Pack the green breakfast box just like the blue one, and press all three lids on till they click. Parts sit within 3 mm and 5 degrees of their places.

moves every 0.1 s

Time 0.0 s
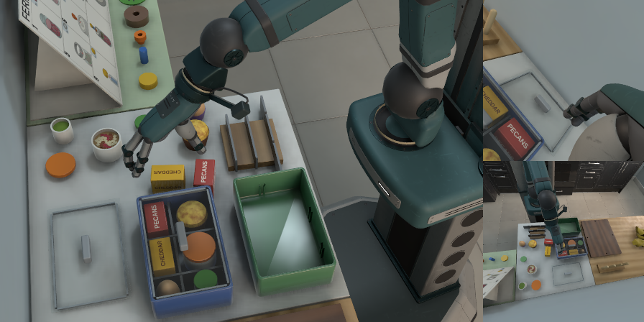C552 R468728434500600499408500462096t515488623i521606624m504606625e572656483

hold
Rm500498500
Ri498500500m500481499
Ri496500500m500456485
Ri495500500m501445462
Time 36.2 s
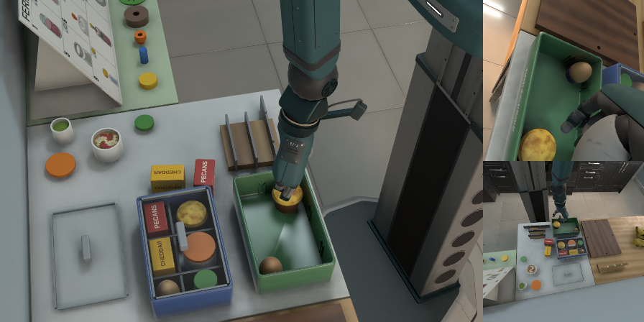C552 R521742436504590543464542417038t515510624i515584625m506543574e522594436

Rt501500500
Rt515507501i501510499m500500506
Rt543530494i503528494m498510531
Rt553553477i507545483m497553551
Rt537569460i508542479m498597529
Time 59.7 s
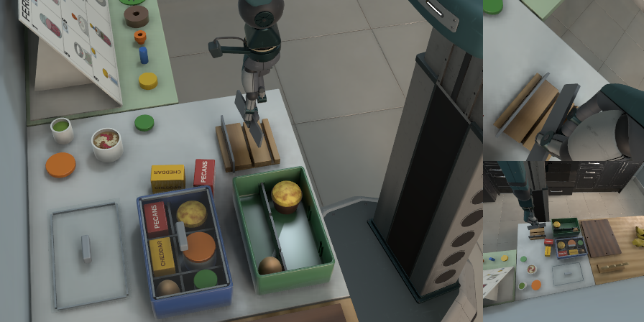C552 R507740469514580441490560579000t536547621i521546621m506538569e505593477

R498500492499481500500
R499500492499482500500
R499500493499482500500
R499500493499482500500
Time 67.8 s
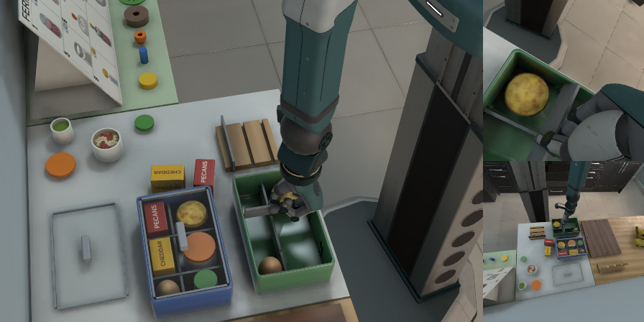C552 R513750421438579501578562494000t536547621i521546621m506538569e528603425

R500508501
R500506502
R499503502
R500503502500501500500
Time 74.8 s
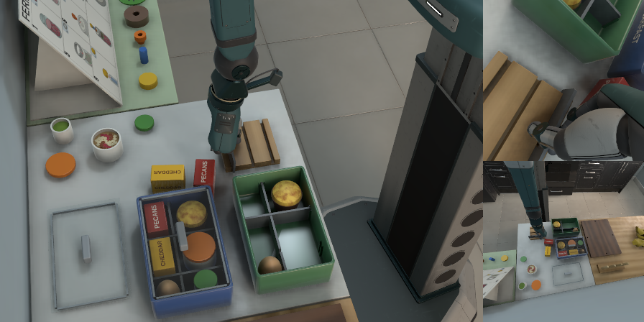C552 R488759472484581556487555417000t549548618i521545620m506538569e500612468

hold
Rt494500501
Rt494500501
Rt494500501
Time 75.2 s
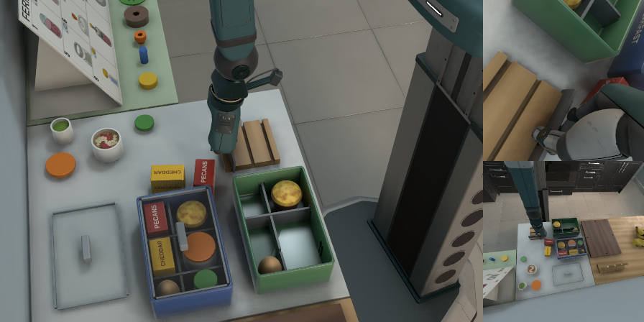C552 R488759472484581556487555417000t541548620i521545620m506538569e501612468

Rt494500501
Rt494501501i500501501
Rt493502500
Rt493502500
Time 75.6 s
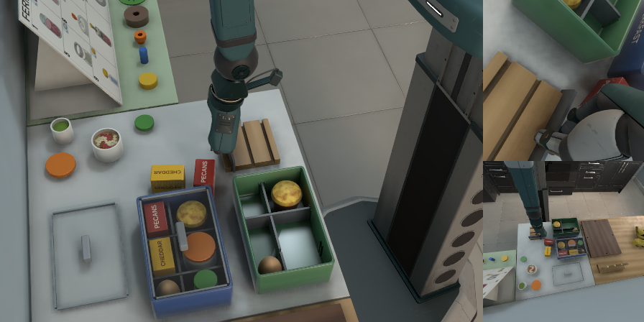C552 R488759472484581556487555417000t538548621i521546621m506538569e501612468

Rt493503500
Rt492503500
hold
R500499500
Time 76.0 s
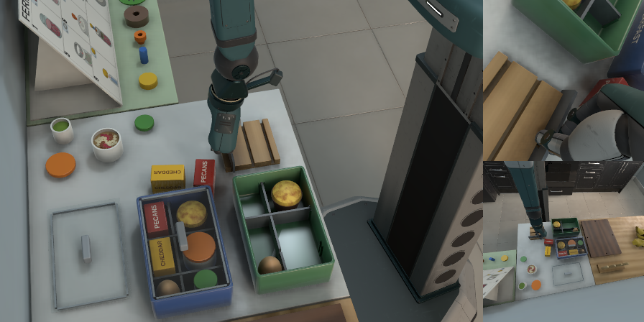C552 R488759472484581556487555417000t537548621i521546621m506538569e501612468

R500492500
R500482500
R500471500
R501465498500499500500
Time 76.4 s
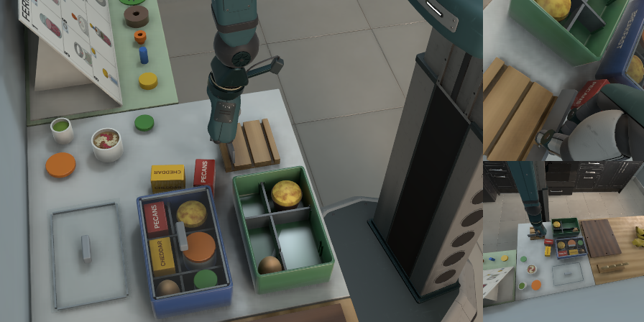C552 R488750472484581556487555417000t537548621i521546621m506538569e502604468

R505466490501494499500
R509471481502489498500
R512483474502486498500
R513495470502484498500
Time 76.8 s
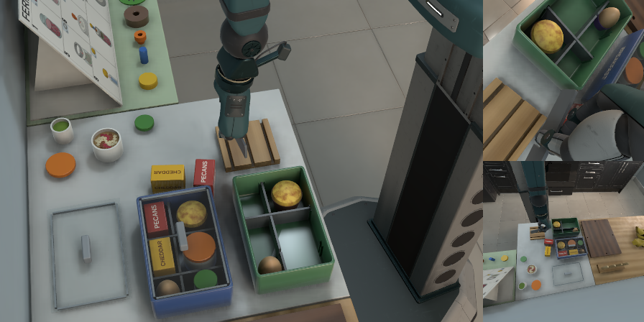C552 R492739463476580554503557418000t537548621i521546621m506538569e508593462

R514500469502482497500
R514501469502482497500
R515501468502482498500
R515500468502482498500
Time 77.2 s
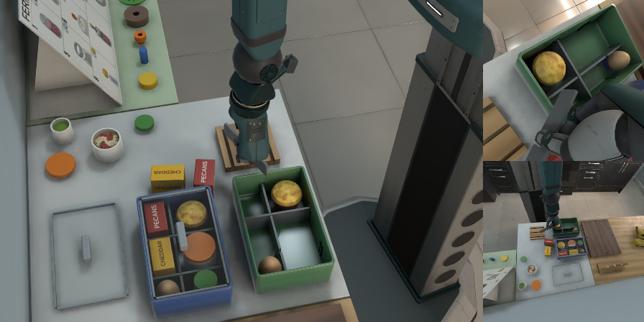C552 R498740449464580549527559424000t537548621i521546621m506538569e513593450

R515500467502483498500
R514500467502483498500
R515501468502482498500
R515501468502482498500
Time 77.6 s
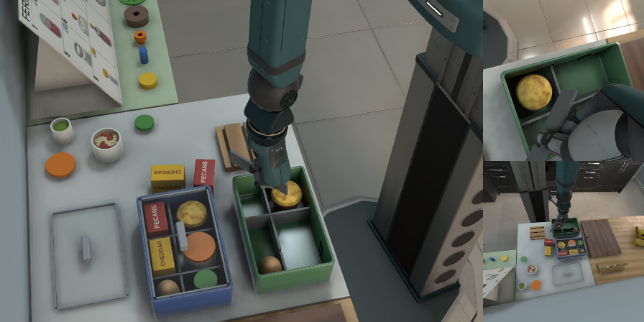C552 R504740435454579540548560436000t537548621i521546621m506538569e520593439

R515500467502482498500
R515500467503483498500
R515500467503483498500
R516500466502482498500
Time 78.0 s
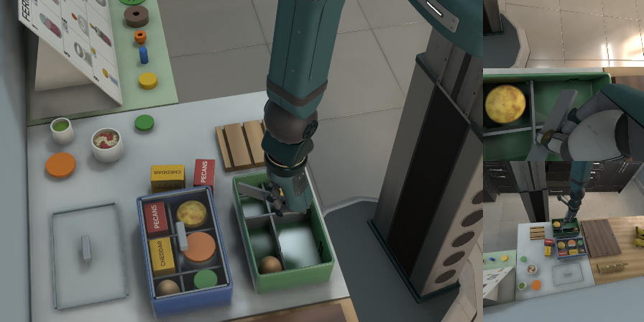C552 R510740419447579530565561454000t537548621i521546621m506538569e529594429

R516500466502482499500
R515501466502483498500
R512502470502486498500
R509503477502489499500
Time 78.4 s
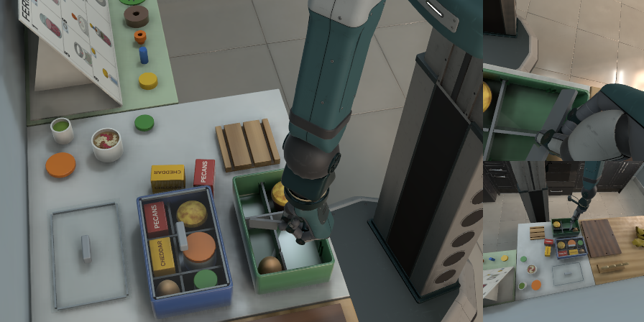C552 R516741405443580520575560473000t537548621i521546621m506538569e537597421

R505502488
R502501497500498500500
hold
hold
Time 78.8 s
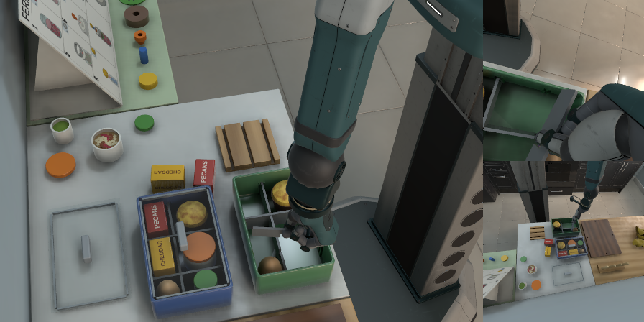C552 R517741403443580518576560476000t537548621i521546621m506538569e539598420

R500505500498501501500
R500510500497501502500
R501512501498496501500
R502511501499491501500
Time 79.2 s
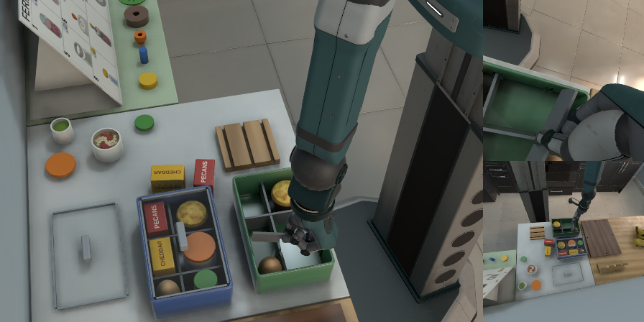C552 R517745403441579514576561477000t537548621i521546621m506538569e538601419

R503508500499487501500
R503506501500486500500
R502504501500487500500
R502503500500490500500
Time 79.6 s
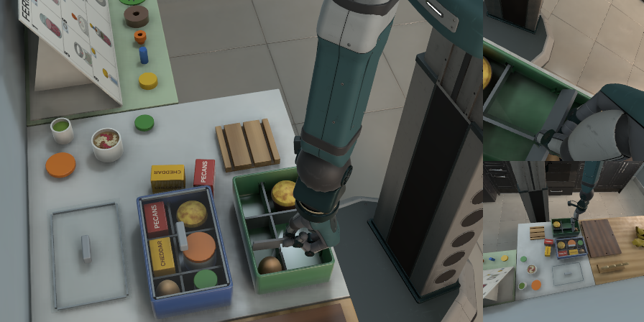C552 R518748403438579502578562492000t537548621i521546621m506538569e538603418

R501501500500494500500
hold
hold
hold
R500505500t496502500
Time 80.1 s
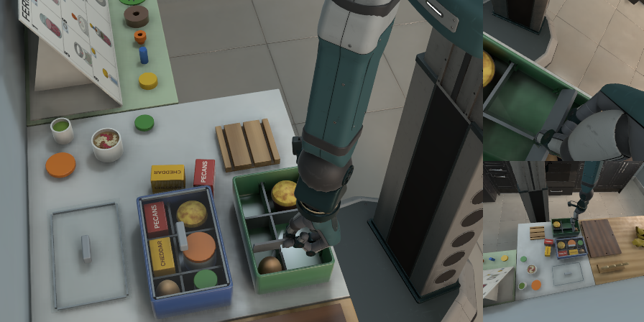C552 R518748403438579500579562495000t537548621i521546621m506538569e539603418

R501509500
R501509500
R500508501
R500506502
